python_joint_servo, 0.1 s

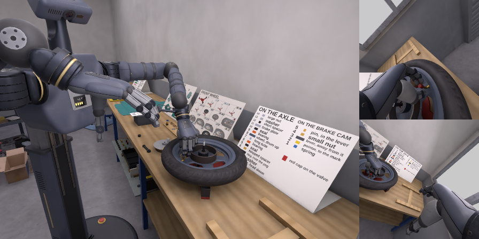R joints 87 79 -63 126 91 -59 15, 470 -241 367, 21 15 -97, 79 55 26, 96, tips 15 -11 124, 21 103 125, 4 105 126, -13 105 122, -28 103 103. L joints 92 50 -111 115 68 -37 24, 489 119 123, -1 1 -100, -64 77 1, 18, tips 15 -30 125, 24 -63 125, 7 -64 126, -10 -40 66, -22 -39 59. Torso joints 715. Base. Camera 694 -568 523, -29 89 -34, 95 32 2
right.servo_j([1.515, 1.383, -1.096, 2.199, 1.593, -1.034, 0.268])
right.gripper.move(0.096)
right.move_thumb(0.015, -0.011, 0.124)
right.move_index(0.021, 0.103, 0.125)
right.move_middle(0.004, 0.105, 0.126)
right.move_ring(-0.013, 0.105, 0.122)
right.move_little(-0.028, 0.103, 0.103)
left.servo_j([1.608, 0.881, -1.935, 2.006, 1.194, -0.652, 0.417])
left.gripper.move(0.018)
left.move_thumb(0.015, -0.030, 0.125)
left.move_index(0.024, -0.063, 0.125)
left.move_middle(0.007, -0.064, 0.126)
left.move_ring(-0.010, -0.040, 0.066)
left.move_little(-0.022, -0.039, 0.059)
torso.move(0.715)
base.move(0.000, 0.000, 0.000)

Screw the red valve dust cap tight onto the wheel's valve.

right.servo_j([1.515, 1.384, -1.096, 2.198, 1.594, -1.034, 0.267])
right.move_thumb(0.015, -0.011, 0.123)
right.move_index(0.021, 0.105, 0.125)
right.move_ring(-0.013, 0.106, 0.122)
right.move_little(-0.027, 0.103, 0.103)
left.servo_j([1.538, 0.866, -1.857, 2.090, 0.877, -0.862, 0.938])
left.move_ring(-0.010, -0.040, 0.065)
left.move_little(-0.021, -0.039, 0.059)
